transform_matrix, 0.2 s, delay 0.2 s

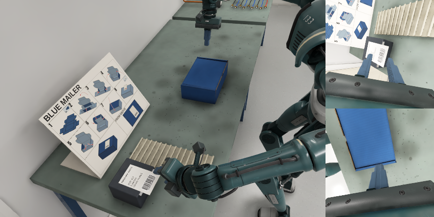R 511 -103 173, 0 21 -98, 100 1 0, 0. L 423 629 145, 71 -26 -66, -68 0 -73, 36. Base. Camera 195 972 773, 37 -65 -67, -91 -40 -11
right matrix: -0.008 1.000 -0.001 0.511 0.978 0.008 0.209 -0.103 0.209 0.001 -0.978 0.173; gripper: 0.000
left matrix: -0.193 -0.679 0.708 0.423 -0.965 0.001 -0.262 0.629 0.178 -0.734 -0.656 0.145; gripper: 0.036
base: 0.000 0.000 0.000

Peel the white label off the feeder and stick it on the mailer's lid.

right matrix: -0.008 1.000 -0.001 0.511 0.978 0.008 0.208 -0.103 0.208 0.000 -0.978 0.173
left matrix: -0.199 -0.662 0.722 0.421 -0.967 0.011 -0.256 0.638 0.162 -0.749 -0.642 0.144
